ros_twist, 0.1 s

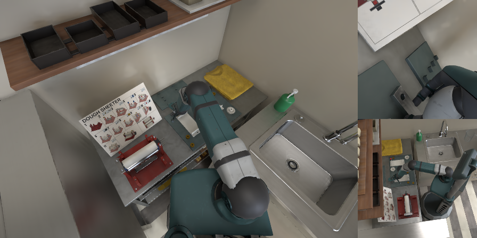R 660 202 25, 19 -22 -96, 77 64 0, 7, tips 15 33 124, 16 66 125, 7 44 67. Base. Camera 9 174 971, 53 1 -85, 1 -100 0

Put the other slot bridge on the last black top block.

twist: {linear: {x: 0.000, y: 0.000, z: 0.000}, angular: {x: 0.00, y: 0.00, z: 0.00}}
gripper: {position: 0.000}
thumb: {thumb_x: 0.000, thumb_y: 0.000, thumb_z: 0.000}
index: {index_x: 0.000, index_y: 0.000, index_z: 0.000}
middle: {middle_x: 0.000, middle_y: 0.010, middle_z: -0.003}
cmd_vel: {linear: {x: 0.000, y: 0.000}, angular: {z: 0.00}}
